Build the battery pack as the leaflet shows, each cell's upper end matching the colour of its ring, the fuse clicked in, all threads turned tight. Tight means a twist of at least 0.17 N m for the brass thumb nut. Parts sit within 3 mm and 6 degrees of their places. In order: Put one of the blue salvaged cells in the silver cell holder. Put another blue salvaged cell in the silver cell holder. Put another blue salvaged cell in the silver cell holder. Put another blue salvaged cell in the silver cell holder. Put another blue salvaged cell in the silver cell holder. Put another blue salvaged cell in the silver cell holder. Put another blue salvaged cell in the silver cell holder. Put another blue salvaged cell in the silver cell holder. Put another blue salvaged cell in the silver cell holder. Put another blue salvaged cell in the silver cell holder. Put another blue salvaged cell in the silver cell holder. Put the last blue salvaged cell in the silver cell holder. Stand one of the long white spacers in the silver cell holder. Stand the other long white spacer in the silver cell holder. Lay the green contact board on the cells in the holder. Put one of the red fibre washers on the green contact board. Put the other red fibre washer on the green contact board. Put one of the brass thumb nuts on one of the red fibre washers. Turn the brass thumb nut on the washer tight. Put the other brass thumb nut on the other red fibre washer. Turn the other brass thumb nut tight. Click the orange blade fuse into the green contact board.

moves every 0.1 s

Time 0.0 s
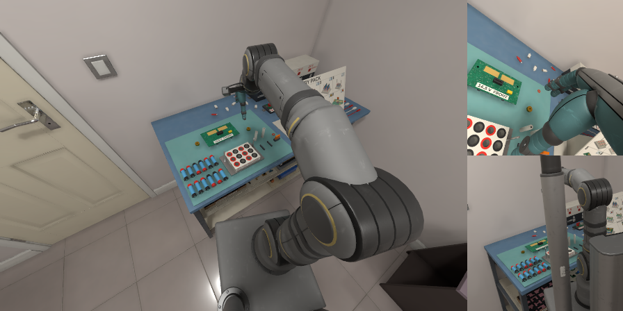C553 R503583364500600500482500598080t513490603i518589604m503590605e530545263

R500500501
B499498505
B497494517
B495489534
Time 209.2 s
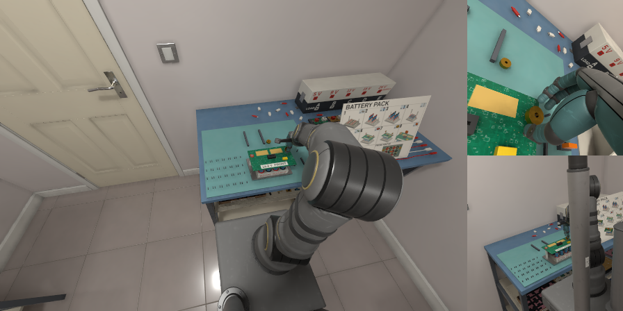C553 R558634362500600499523500597033t513517604i518562605m503562605e533545273

R500499501500474500500
R500499501500474500500
R500499501501472500500
R499499501500461500500
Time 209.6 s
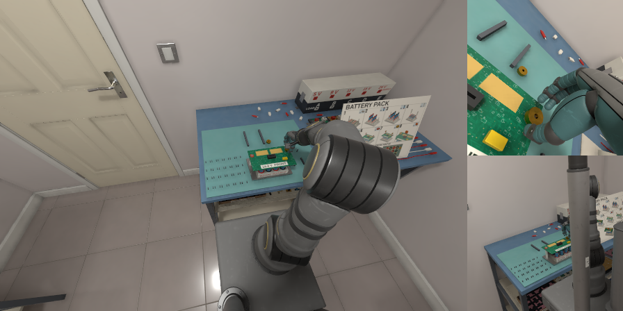C553 R558633362500600499494501600033t513517604i518562605m503562605e534545276

R500497502500452500500
R501493503501461500500
R502491507501478500500m500499500
R505499520500486500500i500499500
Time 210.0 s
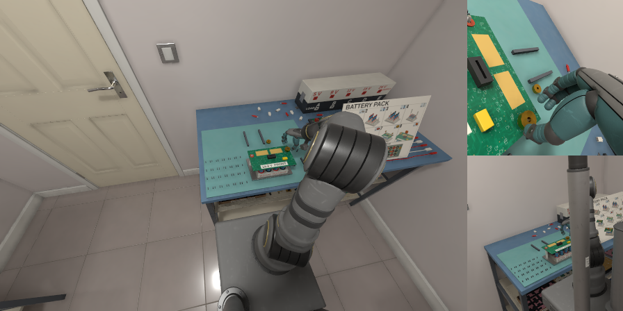C553 R558631364501600501447500585032t513517604i518562605m503562605e537547284

R510511536499485500500
R514524550500480500500
R516531555500477500500
R516534557501475500500
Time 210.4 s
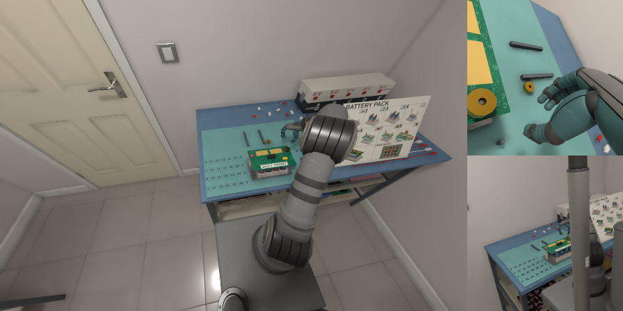C553 R563640381500600500427500568032t513517604i518561605m503561605e544558303

R515534555501477500500
R511530542501482500500
R508524528501489500500
R504514514501495500500
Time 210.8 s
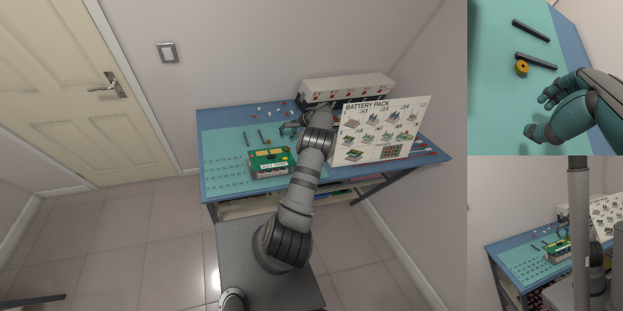C553 R567649395500600500414500551032t513517604i518561605m503561605e553581319

hold
R500501501
hold
hold
R500495500
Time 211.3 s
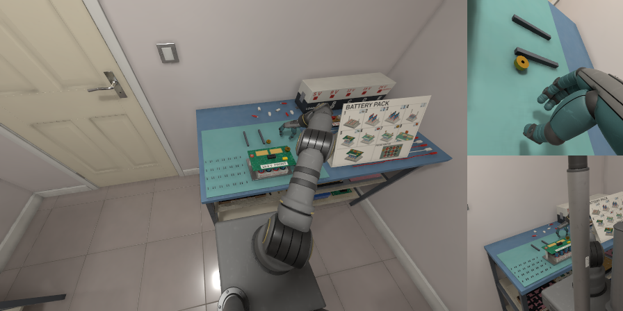C553 R567651396500600500414500551032t513517604i518561605m503561605e554583321

R497492500500503500500
R485491498500513500500
R470494495500526500500
R457497492500537500500
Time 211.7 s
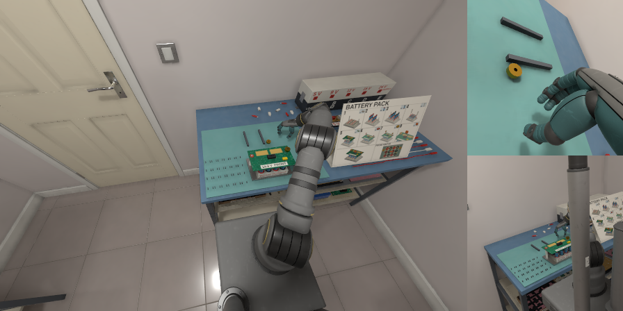C553 R562649396500600501423499563032t513517604i518561605m503561605e549575317

R452501490500542500500
R458505490499538500500
R468509491499529500500
R482507495500516500500
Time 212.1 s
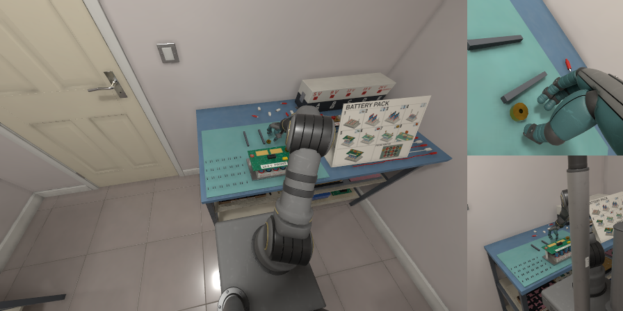C553 R547650393500600500461500592032t513517604i518561605m503561605e537561308

hold
R499501500500501500500
hold
hold
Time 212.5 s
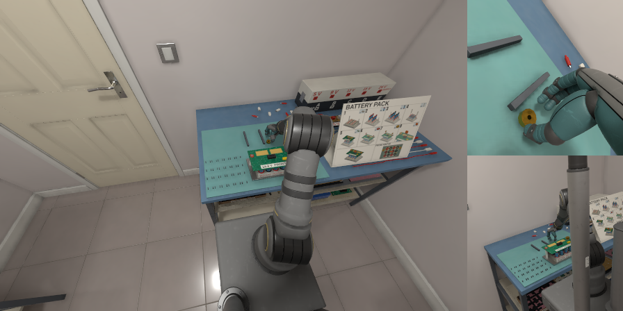C553 R545651392500600500466500594032t513517604i518561605m503561605e536560307

R500507501
R500514501499499501500e499507508
R500517501e500508509
R500514501t500502500i500497500m500497500
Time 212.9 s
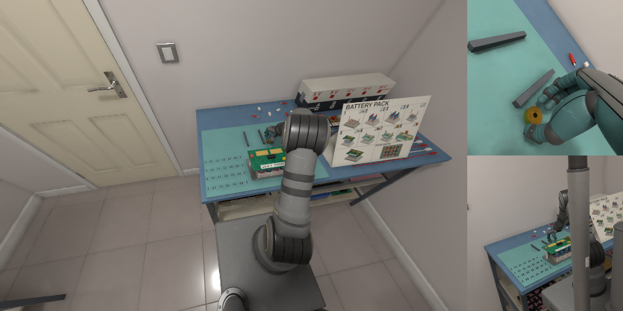C553 R545655392499600500465500594032t513517604i518561605m503561605e536562310

R499508500500500499500t500504500i500495500m500495500
Rt500505500m500495500
R500501500501500499500i500495500m500495500
Rt499504500i500495500m500495500
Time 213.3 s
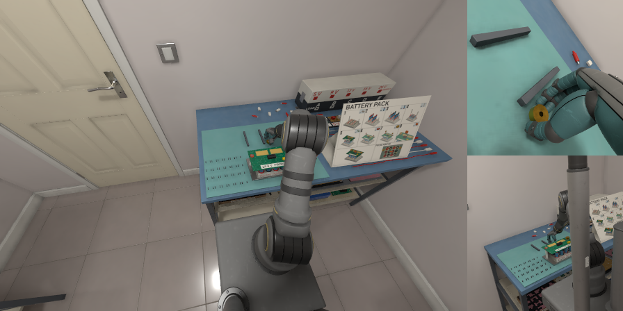C553 R544657392500600500465500594022t513521604i518556605m503556605e536562310

Rt499504500i500495500m500495500
R500499500t500499500i500499500
Rt501505499i500498499m500499499
R500497500t501511497i500495498m500498498
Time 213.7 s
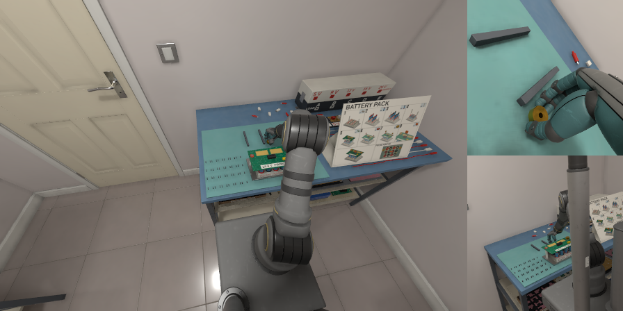C553 R544657392500600500465500594020t513521605i518554606m503553606e536562310

R500492500500498500500t501515496i499492497m500497498
R496487497500489500500m501496498
R489484491500475500500i499492497m501494498
R483484486500462500500i500492498
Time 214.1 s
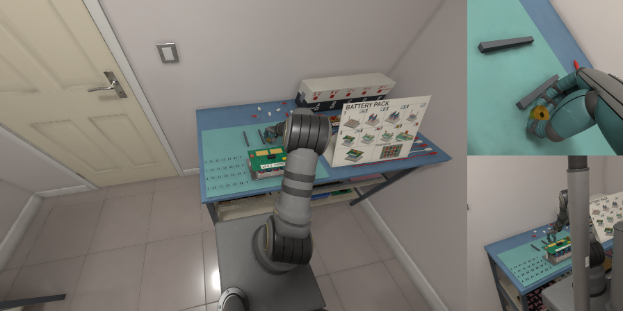C553 R543653391500600500453500588017t513524604i517553605m504554605e536561309

R480484483500455500500
R479485483499453500500
R479486483499452500500
R480487483499452500500
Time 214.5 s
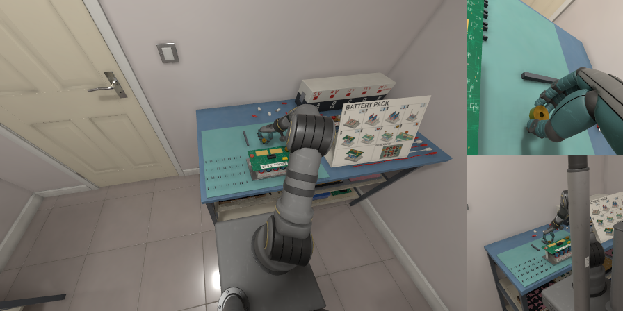C553 R535648385501600500412500547017t513523604i518552605m504553605e539562310

R480487483500451500500
R480487484499451500500
R480487484499451500500
R481487484499452500500
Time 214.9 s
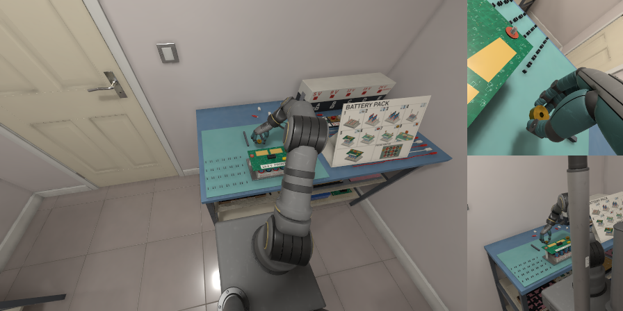C553 R528643379501600501401501485017t513523604i518552605m504553605e538567314

R480487484500452500500
R480486484500452500500e483509509
R480486483499452500500
R479486483499453500500
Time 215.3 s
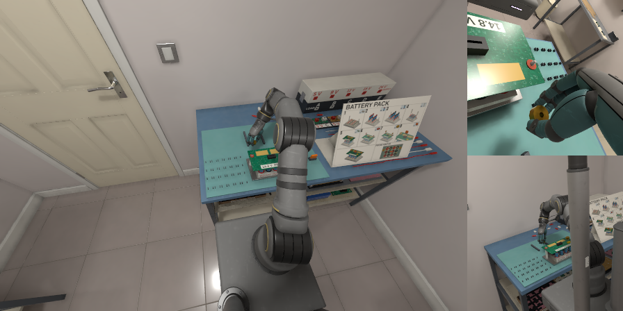C553 R520638372500600501429501430017t513523604i518552605m504553605e533570317

R479486482499453500500
R479487483500455500500
R481490484500460500500
R486494488500471500500
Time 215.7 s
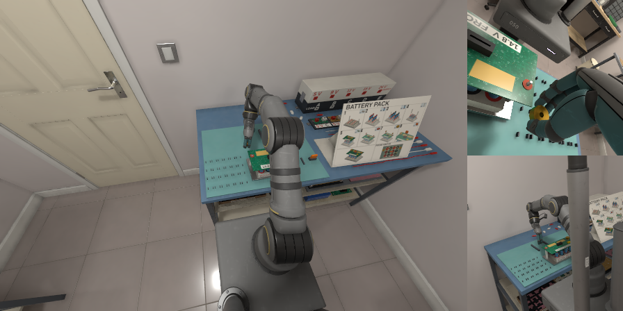C553 R512633366500600501480501402017t513523604i518552605m504553605e526569317

R493497494t502513496m500495498
hold
R500499500500500500500
hold
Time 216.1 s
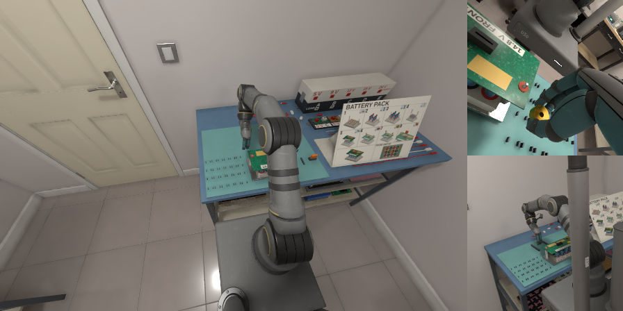C553 R510632364500600501493501400016t513524604i518552605m504553605e524568316

B499500500
B492501500
R501500500 B481502500
R501499498500500500500 B474502500
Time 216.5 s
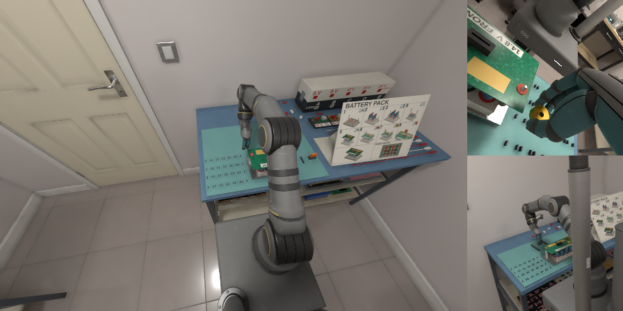C553 R510633364500600500492500400016t513524604i518552605m504553605e524568315

B480502500
hold
hold
hold
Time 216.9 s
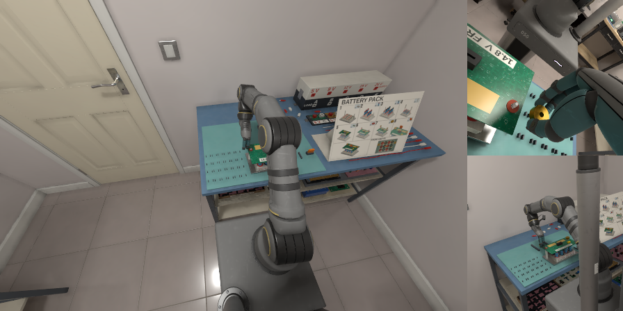C553 R511632364500600500493500400016t513524604i518552605m504553605e524568316

hold
hold
hold
hold
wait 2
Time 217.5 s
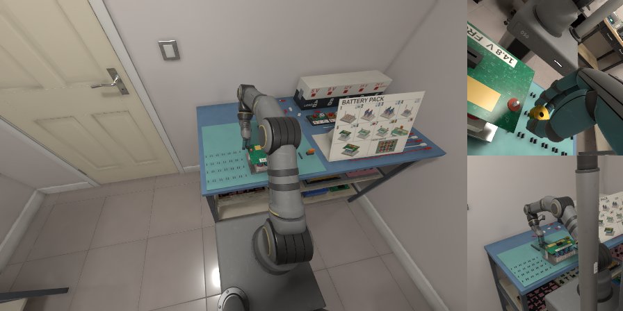C553 R510632364500600500493500400016t513524604i518552605m504553605e524568316

R505500499
R509501498499500499500
R512502498
R512503498
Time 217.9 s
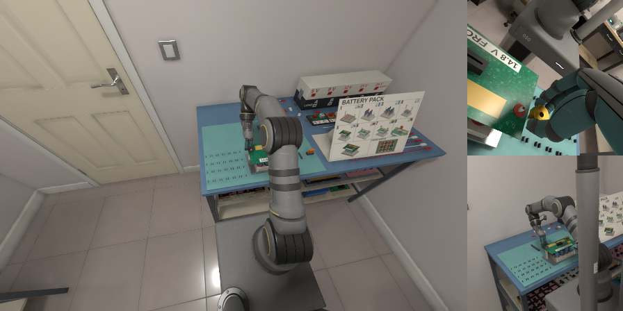C553 R514633364501600500492500400016t513524604i518552605m504553605e525568316

R512503498500500499500
R512502498
R508501498499500499500
R504500499
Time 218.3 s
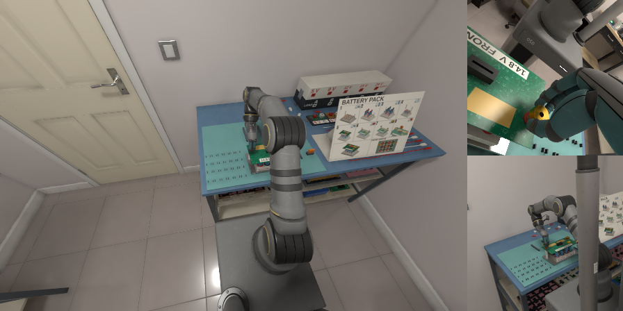C553 R517634363502600499492499400016t513524604i518552605m504553605e526567315

hold
hold
R501501500
R501503500
R501505500
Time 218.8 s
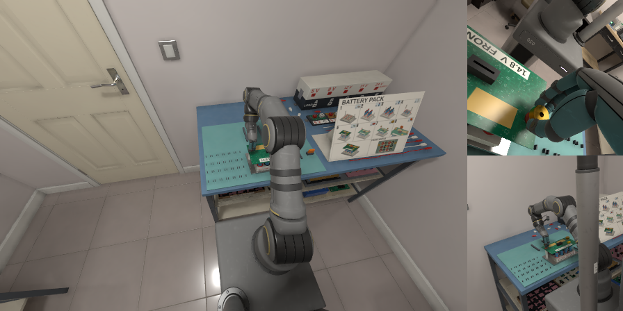C553 R517635363502600499492499400016t513524604i518552605m504553605e526567316

R500506500500504500500
R500504499500524500500
R500502499500548500500
R500500499500563500500
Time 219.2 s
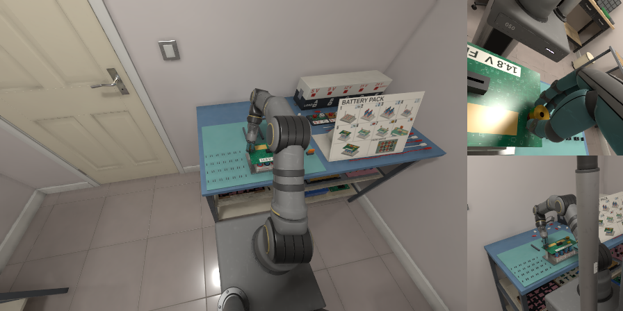C553 R517636363502600498455499410016t513524604i518552605m504553605e529567315

R499500499500568501500
R499500499501568501500
R499500499500568501500
R499500500500568500500
